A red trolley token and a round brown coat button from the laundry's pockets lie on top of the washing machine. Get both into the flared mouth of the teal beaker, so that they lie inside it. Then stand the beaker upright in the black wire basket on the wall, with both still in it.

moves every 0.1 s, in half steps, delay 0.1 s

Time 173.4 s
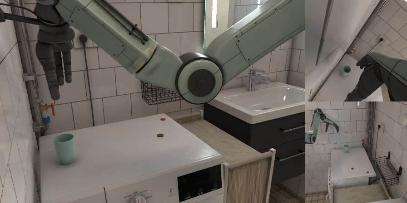C519 R436540407499600500466499594115t519487648i527625649m505626650r484626645e521532387

hold
Rm500498500
Ri497500500m500477498r500488501
Ri495500500m501448482r500451492
Ri493500499m502435455r502429465
Rm502452449r503438437
Rm502478463r503470443
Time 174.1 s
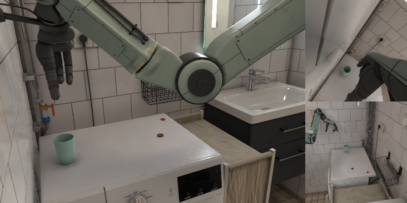C519 R436540407499600500466499594084t519487648i521622650m507558610r485554612e521532387

hold
Rm501498492r500500491
Ri499500500m500500494r500500498
R506506508500500502500t500503501i500497500
R518516519500500506500t500507501i500494500
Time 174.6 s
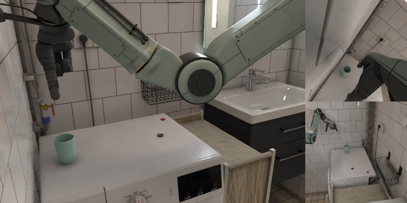C519 R436541408498600500466499594080t520487648i519620650m508553590r486548580e522533387

R533528533503498513500t500510501i500491500
R548538547503498521500t500511501i500491500
R556546554504498526500t500511500i500490500
R556546554507498529500t500511500i500489498
R554546553510500527500t500510500i500489492
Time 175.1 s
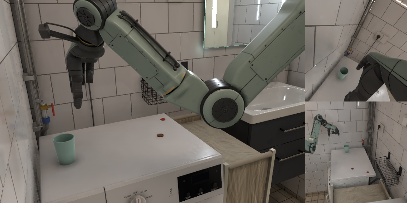C519 R446550419480598503465491593058t520502649i520606650m508553590r486548580e536549392

R558548556510500525500t500508497i501489486
R561552561510498519500t500509491i502491483
R562554563508498508500t501510485i502491488
R560556565508498500500t502510482i502491494
R558556564507498498500t502509488i501496499
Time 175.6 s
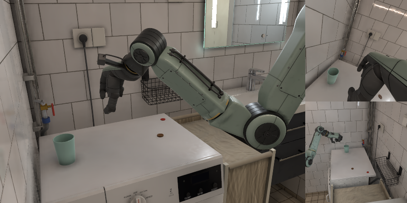C519 R462564436464593510466477591033t521518638i522588631m508553590r486548580e565567398

R558556564507500498500t501505494i501497500
R560554565507500496500t500503499i500499500
R560556565507498496500
R558556564507498496500t500502500
R558558564505498495500t500504500
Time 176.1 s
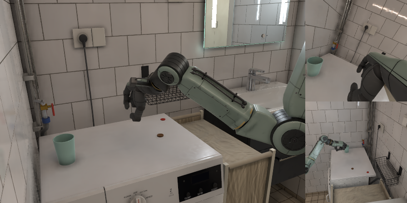C519 R479579455467593515464473589024t522525629i523584631m508553590r486548580e585573400

R556558564503498488500t500502499i500498499m500500499r500500499
R553558565499500481500t501504498i501495498m500500496r500500497
R549558566492500475500t500500499i500499500m500499500r501500500
R548560564487498470500t500501500i500501500m500500501r500500501
R542558560485498471500
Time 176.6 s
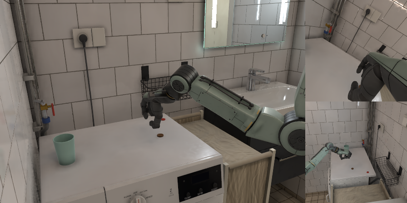C519 R494596473483598512458482589018t522529628i523581630m508552588r487548579e593574401

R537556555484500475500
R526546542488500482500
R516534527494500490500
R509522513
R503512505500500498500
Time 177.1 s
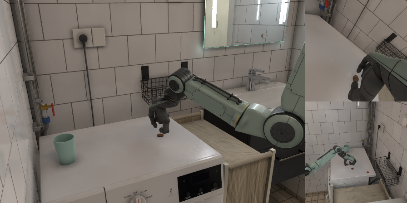C519 R503610484500600500455500590019t522530628i523583630m508553589r486548580e587573408

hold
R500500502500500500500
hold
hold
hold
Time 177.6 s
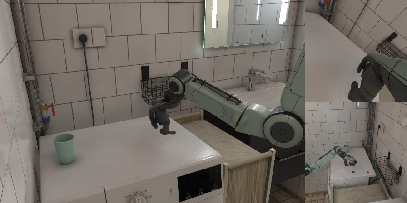C519 R503610485500600500455500589019t522530628i523583630m508553589r486548580e587573408

R514500503
R528500511
R543500517500498500500
R556500523
R560502524500498500500
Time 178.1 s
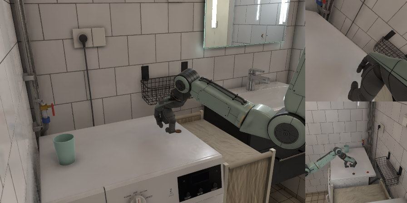C519 R512610488500600500455500589019t522530628i523583630m508553589r486548580e592574407

R556500523
R543500517
R530500512
R517502506500498500500
R509502504
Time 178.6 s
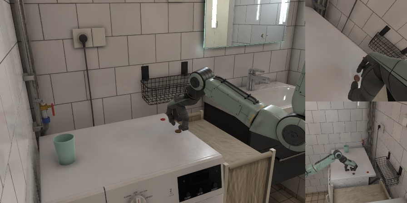C519 R523611492500600500453500588019t522530628i523583630m508553589r486548580e596574405

hold
hold
hold
R501510513
R504524524
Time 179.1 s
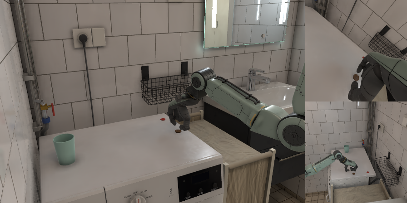C519 R523611493500600500453500588019t522530628i523583630m508553589r486548580e596574405

R505534530
R503538530
R503530521
R503520511
R501512504i500501501
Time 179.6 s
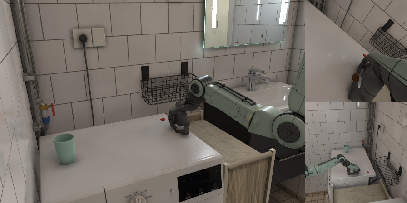C519 R524619500500600500453500588019t522530628i523582629m508553589r486548580e594574408

Rt500499501i499502502
hold
Ri499503502
hold
R499504496i499504503
R496498493
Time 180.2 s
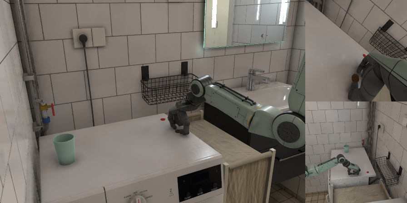C519 R524619500499600500453499588019t522529628i523582629m508553589r486548580e594574408

R495502495i499504503
R499506498
hold
hold
Rt500502500i500499501
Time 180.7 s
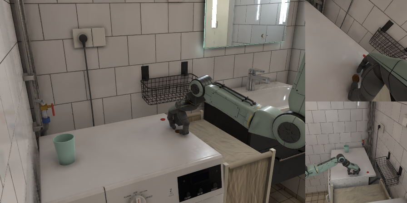C519 R524619500499600501453499588020t522529629i522584631m508553589r486548580e594574408

Rt500505500i501495500
Ri501494500
hold
R501506496t500502500i501495500
Ri500495500
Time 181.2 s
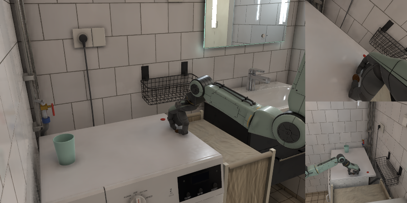C519 R523619500499600501453499588013t522533629i524578630m508553589r486548580e594574408

Rt500501500
Rt500503500i500496501
Rt500500499i500499500
Rt500502499i500498499m500500497r500500497
Rt500502498m500500496r500500496
Rt500504499i500496499
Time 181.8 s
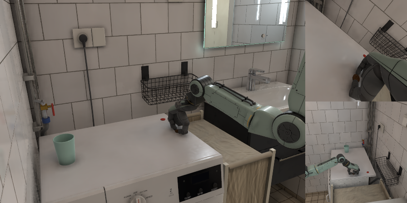C519 R523619500499600500453499588010t522534629i524574630m508553589r486548579e594574408

Rm500500496r500500496
Rm500500496
Rr500500497
R500504498m500500496r500501497
R500494498
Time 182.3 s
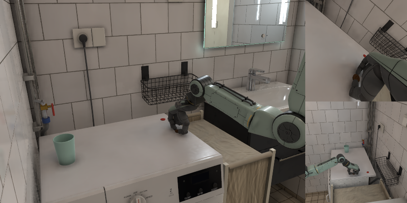C519 R524619500499600500453499588010t522535629i524575630m508553582r486548573e594574408

R499482498m500500496r500501497
R489470493504502501500
R481462487507502506500i501496498m500501498r500501498
R461456474512502511500
R442454462518504517500
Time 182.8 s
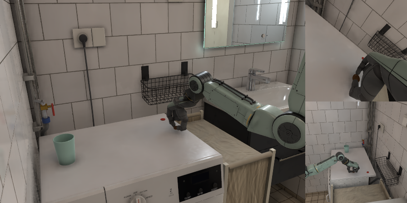C519 R520612498496600504454495589010t522535629i524575631m508553578r486550569e595574406

R431458455521504524500
R427466454520504526500
R423470453516506527500
R419472452510506525500
R415474453502504517500
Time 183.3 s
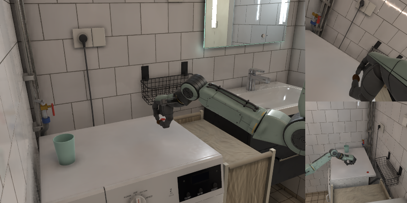C519 R501602487478595521462472588010t522535629i524574631m508554577r486550569e597575400

R413476455495504511500
R413480455492506508500
R413482455492506506500
R413482455492504506500
R413484453492504506500
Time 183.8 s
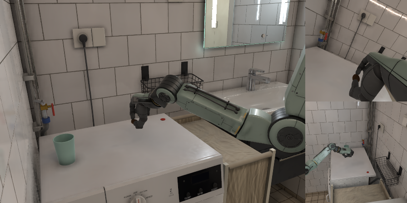C519 R474595473468593520471471591010t522535629i524574631m508554577r486550569e581572404

R413486453492504506500
R411488454492504506500
R412488457490504506500
R412490457484502504500
R410494456481500503500
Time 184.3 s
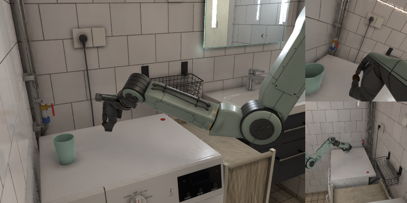C519 R452592461464592515476476594010t522535629i524574631m508554577r486550569e565567405

R412498459481500503500
R417502462483500504500
R424506466487498503500
R441510474491498502500
R459510483494498500500
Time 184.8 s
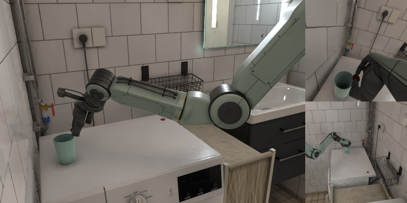C519 R426592448462592499477491597010t522535629i524574631m508554577r486550569e542554406

R476508490
R489504495
hold
hold
hold
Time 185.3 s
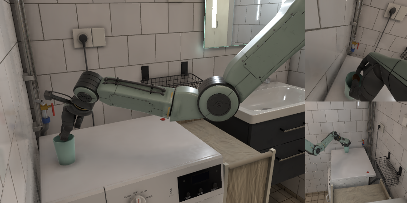C519 R421594446462592497476493597010t522535629i524574631m508554577r486550569e539551406

R498504501
R496508501t500502499i500497499
R498508500t500501500i500499500
Rt500499500i500501500
hold
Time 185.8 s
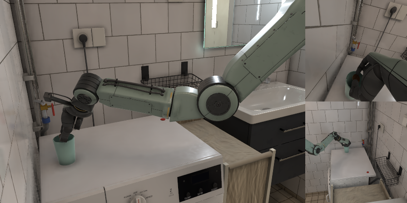C519 R420595446462592497476493597010t522535629i524575631m508554577r486550569e538551406

Rt500498500i500502500
R500496500t500497500i499505500m500499504r500499504
R502492500t500495500i499507500m500499508r500499506
R509482506502500500500t500497500m500499509r500499507
R520472518504498499500m500500507r500499506
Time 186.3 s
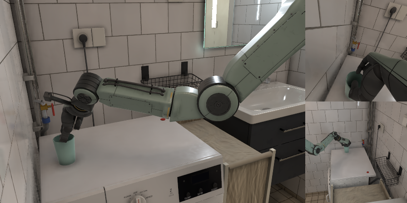C519 R420594446462592497476493597015t522532629i523579631m508553581r486549572e539551406

R541468535508498500500m500500504r500499505
R561474551515498500500m500500503
R575484563519498499500
R580494566521498497500
R582502568521496497500
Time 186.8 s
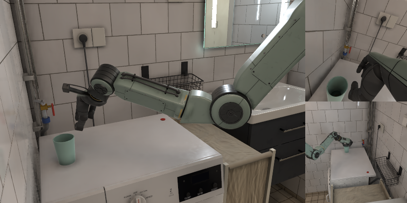C519 R436587459462592508474481595018t522530629i523582631m508552589r486548579e553561408

R581506570520494495500
R581510570516494494500
R581512570512494495500
R581514570510494494500
R579518570508492492500
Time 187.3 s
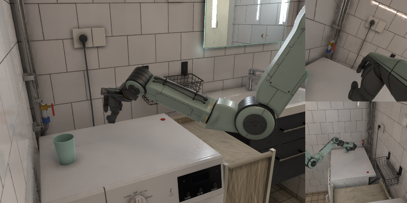C519 R456589477465592519468469590018t522530629i523582631m508552589r486548579e568567410

R579520570508492492500
R579520570510492494500
R577522569510492494500
R577524571508494492500
R575528571502494486500
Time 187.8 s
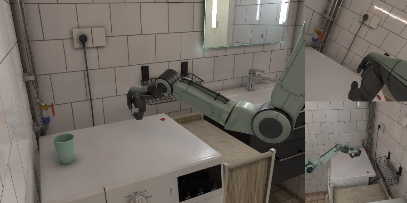C519 R479594497469592524459464584018t522530629i523582631m508552589r486548579e581571412

R573530570495494480500
R568530571488494476500
R563530570480494472500
R559534569478494474500
R552538563477494478500
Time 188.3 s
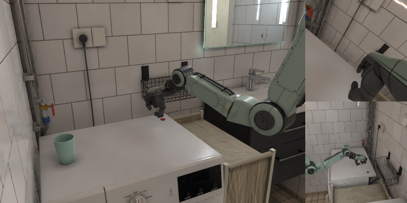C519 R501604519489599513446483583018t522530629i523582631m508552589r486548579e580568425

R541536550482496483500
R526530534490498489500
R514522518495500495500
R504510509
R501504502
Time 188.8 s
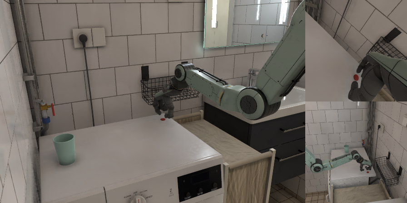C519 R509612528500600500443500582018t522530629i523582631m508552589r486548579e578564435

hold
R500500500
hold
R500502502
R497514514
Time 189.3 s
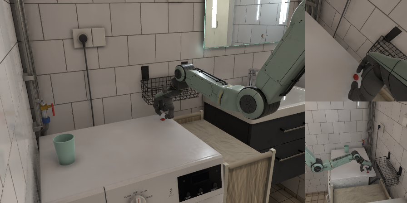C519 R510613529500600500443500582018t522530629i523582631m508552589r486548579e578564435

R495526526
R498530524
R498526514
R499514506
hold
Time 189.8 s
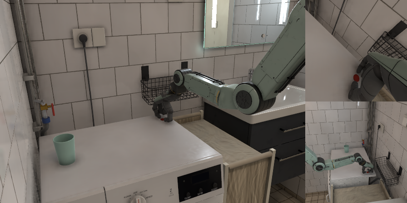C519 R509619534500600500443500582018t522530629i523581630m508552589r486548580e576561439

Rt500501500
Rt500502500i500499501
Rt500505500i500496501
hold
Rt500504500i500495501
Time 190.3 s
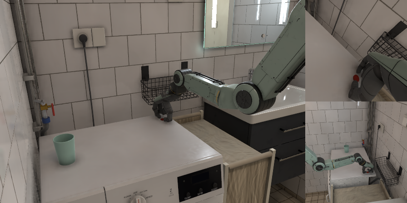C519 R509619534499600501443499582014t522533629i523579630m508552589r486548580e576561439

Ri500495501
hold
Rt500502500i501495500
Rt500503500i501495500
Rt500499499i500499499
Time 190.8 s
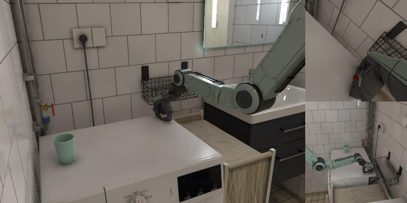C519 R509619534499600501443499582008t522536629i524574631m508552589r486548580e576561439

Rt500502498i500497498m500500497r500501498
Rm500500496r500500496
Rt501504498
Rt501503499m500500496r500500497
Ri501496499m500500496r500500497
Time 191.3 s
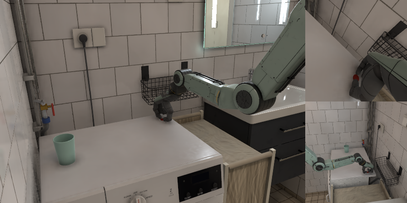C519 R509619534500600500443499582008t522536629i524574630m508553586r486548576e576561439

Rt500503499m500500496r500500497
R500502498m500500496r500501497
R500494498m500500496r500501497
R499482498
R490468489503500503500m500501498r500501498
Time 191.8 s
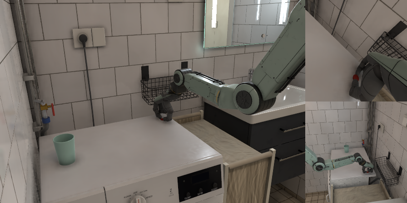C519 R509617534500600500443500582008t522536629i524574630m508553579r486549571e576561439

R481458479509500506500
R467454459515500512500
R451454442522500518500
R443460432525500523500
R440464429524502527500
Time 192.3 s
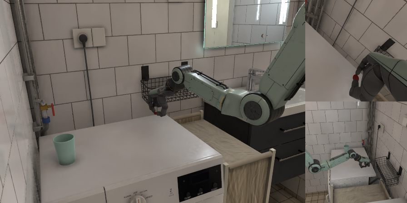C519 R499606524488598514444482581009t522536629i524574630m508554578r486550570e579566429

R436468428518506525500
R431470424511508523500
R427474423501510519500
R426476425493512513500
R426476425489514510500
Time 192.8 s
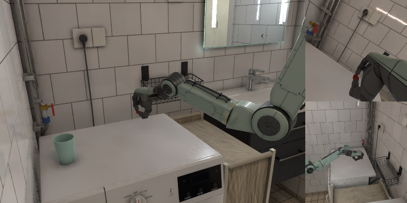C519 R480597504471592526457463582009t522536629i524574630m508554578r486550570e581571414

R424478425489514510500
R424482425487514509500
R426482425487516509500
R426484425488516507500
R424488425486514507500
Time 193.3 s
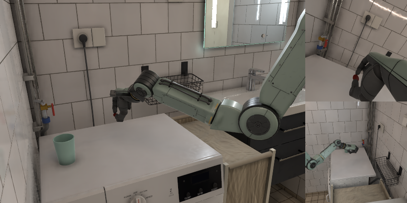C519 R459592482466592521473469591009t522536629i524574630m508554578r486550570e570568411

R424490427483514508500
R424492427482514508500
R423496429478512507500
R423502429474510504500
R424506433475508502500
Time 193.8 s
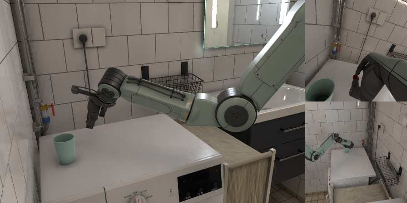C519 R437590461462592509488485598009t522536629i524574630m508554578r486550570e551560408

R429510438479506501500
R445514451485502500500
R463514466492500500500
R478510480496500501500
R489506493498500501500
